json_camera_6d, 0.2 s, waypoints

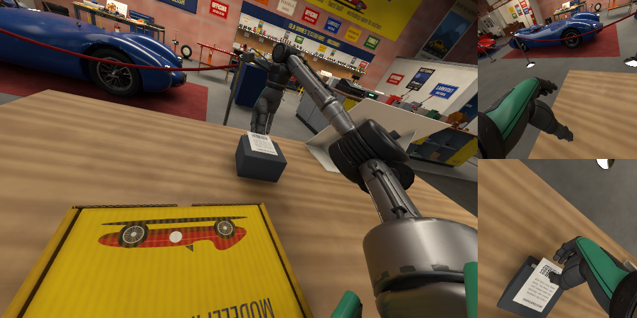R 61 -91 550, -16 98 -11, -23 7 97, 26, tips 15 27 124, 21 67 125, 4 68 125, -13 68 122, -27 70 109. L -363 -158 125, -8 59 80, 68 63 -39, 96, tips 15 10 124, 21 -104 125, 4 -104 125, -12 -105 122, -28 -101 104. Base. Head -40 14. Camera 1072, 27 -80 -54
{"right": {"position": [0.061, -0.091, 0.550], "rotation": [-0.959, -0.180, -0.220, -0.235, 0.065, 0.970], "gripper": 0.026, "thumb": [0.015, 0.027, 0.124], "index": [0.021, 0.067, 0.125], "middle": [0.004, 0.068, 0.125], "ring": [-0.013, 0.068, 0.122], "little": [-0.027, 0.070, 0.109]}, "left": {"position": [-0.363, -0.158, 0.125], "rotation": [0.731, -0.513, 0.450, 0.677, 0.625, -0.388], "gripper": 0.096, "thumb": [0.015, 0.010, 0.124], "index": [0.021, -0.104, 0.125], "middle": [0.004, -0.104, 0.125], "ring": [-0.012, -0.105, 0.122], "little": [-0.028, -0.101, 0.104]}, "base": [0.000, 0.000, 0.000], "head": [-0.701, 0.251]}

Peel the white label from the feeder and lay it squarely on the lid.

{"right": {"position": [0.061, -0.083, 0.545], "rotation": [-0.959, -0.179, -0.221, -0.236, 0.071, 0.969], "gripper": 0.026, "thumb": [0.015, 0.027, 0.124], "index": [0.021, 0.068, 0.125], "middle": [0.003, 0.068, 0.125], "ring": [-0.013, 0.068, 0.122], "little": [-0.028, 0.070, 0.109]}, "left": {"position": [-0.363, -0.158, 0.126], "rotation": [0.731, -0.513, 0.450, 0.677, 0.625, -0.388], "gripper": 0.096, "thumb": [0.015, 0.010, 0.124], "index": [0.021, -0.104, 0.125], "middle": [0.004, -0.105, 0.125], "ring": [-0.013, -0.105, 0.122], "little": [-0.028, -0.102, 0.103]}, "base": [0.000, 0.000, 0.000], "head": [-0.700, 0.251]}
